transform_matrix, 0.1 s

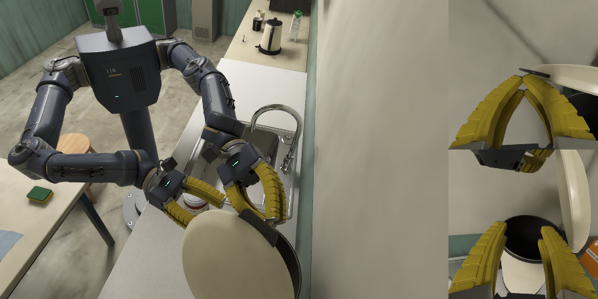R 893 21 1334, 81 57 -14, 57 -82 -1, 62. L 1019 69 1480, 99 -11 -1, -9 -76 -65, 0. Camera 1158 -120 1897, -58 34 -74, 46 89 5
right matrix: 0.118 0.572 0.812 0.893 0.073 -0.820 0.567 0.021 0.990 -0.008 -0.138 1.334; gripper: 0.062
left matrix: -0.069 -0.088 0.994 1.019 -0.645 -0.756 -0.112 0.069 0.761 -0.649 -0.005 1.480; gripper: 0.000

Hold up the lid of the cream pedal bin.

right matrix: 0.049 0.565 0.824 0.856 0.033 -0.825 0.564 0.007 0.998 0.000 -0.059 1.369; gripper: 0.061
left matrix: -0.067 -0.087 0.994 1.009 -0.645 -0.756 -0.110 0.076 0.761 -0.649 -0.005 1.495
